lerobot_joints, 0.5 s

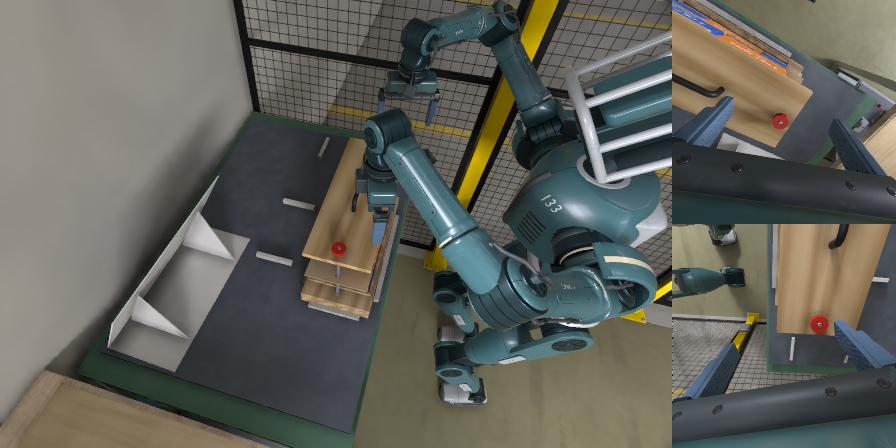R joints 138 36 -111 91 -52 99 133, 429 -178 383, 0 0 -100, 99 14 0, 110. L joints 124 26 -97 76 -62 105 -120, 479 134 382, 0 0 -100, -14 99 0, 110. Torso joints 368. Base. Camera 500 631 985, 7 -60 -79, -99 -13 1
{"right_j1.pos": 137.9, "right_j2.pos": 36.2, "right_j3.pos": -111.1, "right_j4.pos": 91.2, "right_j5.pos": -52.2, "right_j6.pos": 98.7, "right_j7.pos": 132.7, "right_grip.pos": 100, "left_j1.pos": 124.0, "left_j2.pos": 26.4, "left_j3.pos": -96.5, "left_j4.pos": 76.4, "left_j5.pos": -62.2, "left_j6.pos": 105.5, "left_j7.pos": -120.2, "left_grip.pos": 100, "t1.pos": 368.1, "forward.pos": 0.0, "left.pos": 0.0, "turn_left.pos": 0.0}

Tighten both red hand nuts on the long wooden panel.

{"right_j1.pos": 137.8, "right_j2.pos": 36.1, "right_j3.pos": -111.1, "right_j4.pos": 91.1, "right_j5.pos": -52.3, "right_j6.pos": 98.6, "right_j7.pos": 132.7, "right_grip.pos": 100, "left_j1.pos": 124.0, "left_j2.pos": 26.5, "left_j3.pos": -96.5, "left_j4.pos": 76.5, "left_j5.pos": -62.2, "left_j6.pos": 105.5, "left_j7.pos": -120.2, "left_grip.pos": 100, "t1.pos": 368.1, "forward.pos": 0.2, "left.pos": 0.0, "turn_left.pos": 0.0}
